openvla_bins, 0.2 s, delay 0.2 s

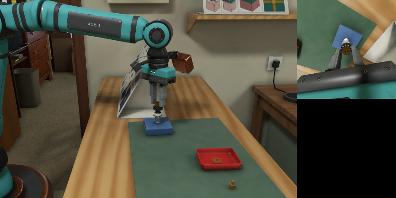R 32 8 937, 0 94 35, -71 -24 66, 28. Base. Camera 450, 0 -94 -35

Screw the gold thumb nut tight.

129 127 128 128 128 128 37 128 128 128
